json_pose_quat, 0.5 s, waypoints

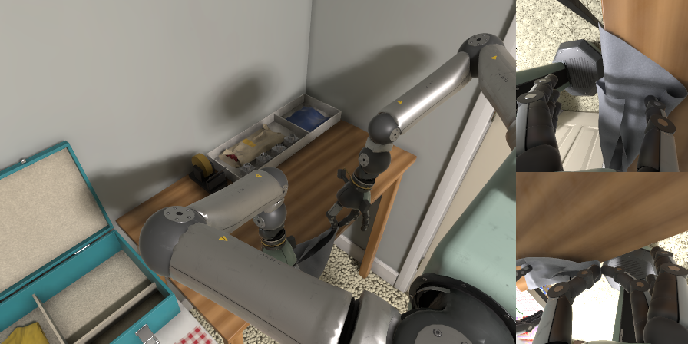R 421 -151 47, 12 27 -96, -40 -87 -30, 0, tips 0 -11 144, 23 78 145, 0 6 144, -23 78 145. L 409 97 35, -24 6 -97, 95 -20 -24, 126, tips 0 76 145, 23 -72 147, 0 -72 147, -23 -73 147. Base. Camera 96 459 886, 53 -49 -69, -70 -71 -3
{"right": {"position": [0.421, -0.151, 0.047], "rotation": [0.146, -0.966, 0.213, -0.031], "gripper": 0.000, "thumb": [0.000, -0.011, 0.144], "index": [0.023, 0.078, 0.145], "middle": [0.000, 0.006, 0.144], "ring": [-0.023, 0.078, 0.145]}, "left": {"position": [0.409, 0.097, 0.035], "rotation": [0.097, -0.770, -0.627, 0.075], "gripper": 0.126, "thumb": [0.000, 0.076, 0.145], "index": [0.023, -0.072, 0.147], "middle": [0.000, -0.072, 0.147], "ring": [-0.023, -0.073, 0.147]}, "base": [0.000, 0.000, 0.000]}

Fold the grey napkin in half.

{"right": {"position": [0.419, -0.153, 0.047], "rotation": [0.145, -0.971, 0.187, -0.026], "thumb": [0.000, -0.003, 0.140], "index": [0.023, 0.077, 0.145], "middle": [0.000, -0.004, 0.140]}, "left": {"position": [0.375, 0.104, 0.034], "rotation": [0.096, -0.751, -0.648, 0.080], "thumb": [0.000, 0.073, 0.146], "middle": [0.000, -0.073, 0.147]}}
